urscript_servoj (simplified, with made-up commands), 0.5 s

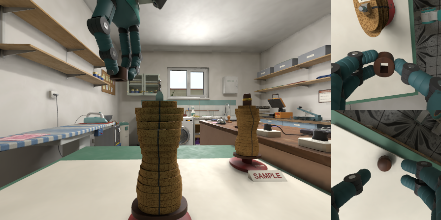R joints 106 106 -99 139 91 -69 -68, 320 -335 72, -2 1 -100, -51 86 2, 39, tips 0 -29 146, 12 28 147, -12 27 147. L joints 144 59 -90 107 126 -89 63, 398 75 305, 0 2 -100, -98 22 0, 20, tips 0 18 146, 12 -18 146, -12 -19 147. Torso joints 427. Base. Head -1 0. Camera 192 -2 234, 100 -2 0, -2 -100 0
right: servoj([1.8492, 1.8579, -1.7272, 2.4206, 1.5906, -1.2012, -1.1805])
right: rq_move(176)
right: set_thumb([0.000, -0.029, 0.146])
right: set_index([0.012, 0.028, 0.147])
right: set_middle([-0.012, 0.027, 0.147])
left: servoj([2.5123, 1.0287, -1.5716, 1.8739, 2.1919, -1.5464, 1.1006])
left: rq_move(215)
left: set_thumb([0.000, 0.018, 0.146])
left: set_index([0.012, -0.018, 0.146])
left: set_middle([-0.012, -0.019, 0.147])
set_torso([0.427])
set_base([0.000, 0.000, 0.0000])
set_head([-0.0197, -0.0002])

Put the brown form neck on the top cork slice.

right: servoj([1.8471, 1.8561, -1.7287, 2.4199, 1.5893, -1.1987, -1.1799])
right: rq_move(177)
right: set_thumb([0.000, -0.028, 0.146])
right: set_index([0.012, 0.027, 0.147])
left: servoj([2.6188, 0.8086, -1.5898, 1.5821, 2.2873, -1.6097, 1.2924])
left: rq_move(245)
left: set_thumb([0.000, 0.009, 0.142])
left: set_index([0.012, -0.012, 0.144])
left: set_middle([-0.012, -0.012, 0.145])
set_base([0.000, 0.000, 0.0004])
set_head([-0.0198, -0.0013])
